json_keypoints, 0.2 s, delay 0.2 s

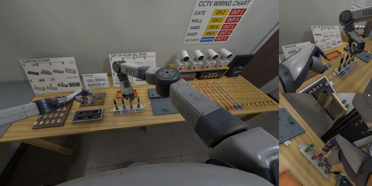R 542 6 138, 0 0 -100, -96 -29 0, 19, tips 15 30 125, 24 63 126, 7 64 126, -10 40 66, -21 39 59. L 534 249 175, 3 -73 -68, -92 24 -30, 10, tips 15 -29 124, 15 -64 125, 7 -44 74, -10 -40 66, -21 -39 60. Base. Head -7 49. Camera 128 -9 655, 66 -8 -75, -12 -99 0
{"right": {"points": [542.1, 5.2, 258.0, 560.5, 11.4, 138.0, 523.1, 0.1, 138.0], "thumb": [15.1, 29.6, 124.6], "index": [23.5, 63.5, 125.8], "middle": [6.5, 64.0, 125.6], "ring": [-9.9, 40.3, 65.7], "little": [-21.2, 39.1, 59.4]}, "left": {"points": [530.0, 336.8, 256.5, 519.7, 252.6, 170.3, 547.4, 245.3, 179.3], "thumb": [15.2, -29.0, 124.0], "index": [15.4, -64.3, 124.9], "middle": [6.5, -43.7, 74.1], "ring": [-9.9, -40.1, 66.0], "little": [-21.0, -39.0, 59.5]}, "base": [0.0, 0.0, 0.000], "head": [-0.120, 0.849]}

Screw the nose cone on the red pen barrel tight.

{"right": {"points": [542.1, 5.0, 258.4, 551.5, 8.4, 138.4, 532.4, 2.6, 138.4], "thumb": [15.2, 38.3, 123.7], "index": [23.7, 53.1, 125.1], "middle": [6.5, 55.0, 124.8], "ring": [-9.9, 40.4, 65.7], "little": [-20.4, 38.9, 59.4]}, "left": {"points": [529.9, 336.8, 256.5, 519.5, 252.6, 170.2, 547.4, 245.2, 179.3], "thumb": [15.2, -28.5, 124.0], "index": [15.3, -64.4, 124.8], "middle": [6.4, -43.6, 73.4], "little": [-20.7, -39.0, 59.6]}, "base": [0.0, -0.1, 0.000]}
